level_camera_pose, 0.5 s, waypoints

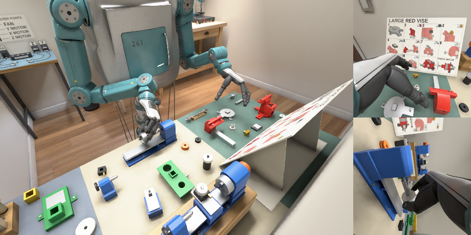R -134 428 447, -39 73 -56, 61 -25 -75, 20, tips 15 22 124, 15 70 125, 6 45 63. L 218 374 603, -26 76 -59, -92 0 40, 96, tips 15 12 123, 21 -106 124, 4 -106 125. Base. Camera 503, -2 61 80, 100 3 0
R467607362461573444561475425020t500500500i500500500m500500500 L555594401474576441408500540096t500500500i500500500m500500500 B500500500

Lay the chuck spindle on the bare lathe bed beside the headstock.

R468607363460575448556475421005t502533489i505469488 B499500500
